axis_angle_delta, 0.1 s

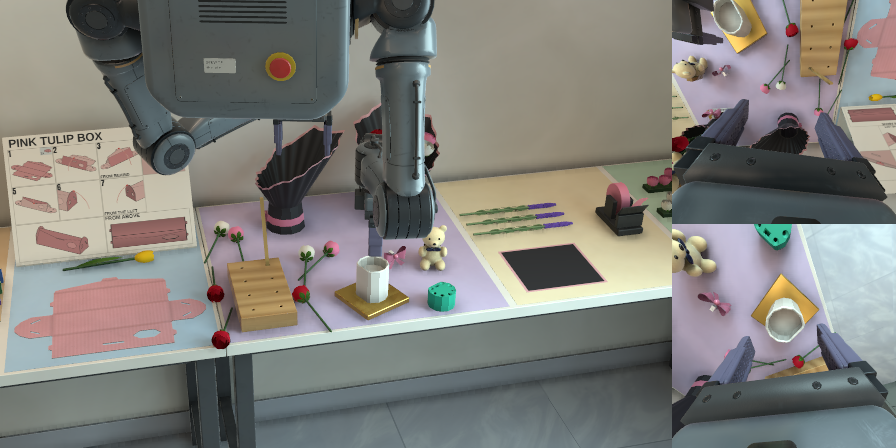R 267 -224 157, 0 0 -100, -100 2 0, 88. L 387 -64 312, 0 0 -100, 0 100 0, 94. Base. Camera -1530 -168 1227, 87 1 -50, 2 -100 1

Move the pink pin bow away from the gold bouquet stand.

right position: 0.0 0.4 -2.2; rotation: 0.00 0.00 1.00 8.5
left position: 0.0 0.0 0.0
base: 0.0 0.0 0.0
